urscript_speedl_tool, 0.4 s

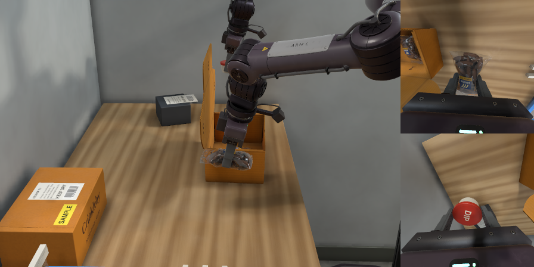R 96 520 1697, -20 97 14, -25 8 -96, 64. L 60 559 1065, -19 97 17, -18 14 -97, 39. Base. Camera 1501, -1 42 91, 100 2 0

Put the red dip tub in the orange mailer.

speedl(in_tool([0.006, -0.001, -0.005, 0.00, -0.01, 0.00]), a=5) # right
rq_move(112) # right
speedl(in_tool([0.006, -0.001, -0.005, 0.00, -0.01, 0.00]), a=5) # left
rq_move(166) # left
set_base([0.001, -0.001, 0.000])
